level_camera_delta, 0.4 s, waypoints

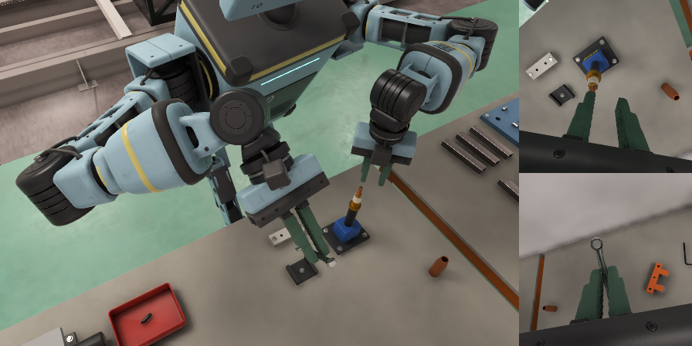R 84 482 260, 49 65 -58, -84 16 -53, 8. L 248 639 516, 3 100 -6, 95 -4 -30, 26. Base. Camera 1691, 1 77 63, 100 -2 0

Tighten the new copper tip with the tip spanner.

R502502503501500501492 L547499509480462498505 B500500500
